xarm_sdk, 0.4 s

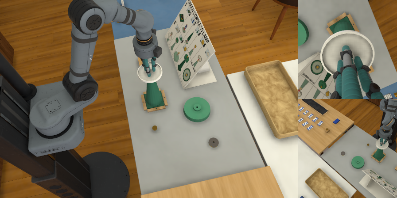R 479 199 269, 0 0 -100, -98 -21 0, 26. Camera 420 -563 1244, 2 53 -85, 98 -19 -10
arm.set_servo_cartesian([479.2, 198.5, 269.4, 180.0, -0.1, -77.7])
arm.set_gripper_position(173)

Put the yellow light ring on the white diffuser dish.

arm.set_servo_cartesian([479.2, 198.5, 271.4, 180.0, -0.1, -77.7])
arm.set_gripper_position(249)
